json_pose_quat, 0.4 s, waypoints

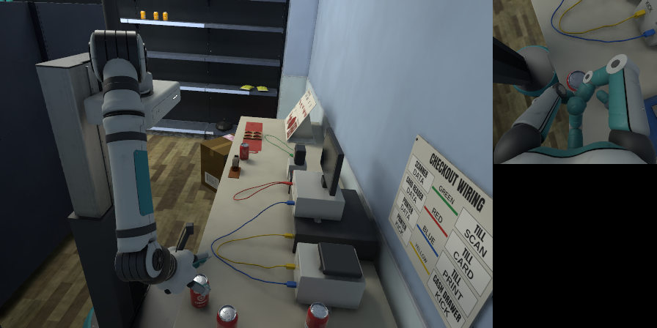R 352 -391 135, 22 60 -77, 34 -78 -52, 42, tips 0 17 121, 19 -10 106, 29 39 147, 14 -17 88, -46 -15 147. Base. Camera 511 -938 760, -5 88 -46, 99 9 5
{"arm": {"position": [0.352, -0.391, 0.135], "rotation": [0.302, -0.931, -0.131, -0.159], "gripper": 0.042, "thumb": [0.000, 0.017, 0.121], "index": [0.019, -0.010, 0.106], "middle": [0.029, 0.039, 0.147], "ring": [0.014, -0.017, 0.088], "little": [-0.046, -0.015, 0.147]}, "base": [0.000, 0.000, 0.000]}

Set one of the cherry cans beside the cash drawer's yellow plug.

{"arm": {"position": [0.361, -0.379, 0.119], "rotation": [0.305, -0.929, -0.131, -0.162], "gripper": 0.044, "thumb": [0.000, 0.019, 0.118], "index": [0.019, -0.010, 0.105], "ring": [0.013, -0.017, 0.093], "little": [-0.047, -0.015, 0.146]}}
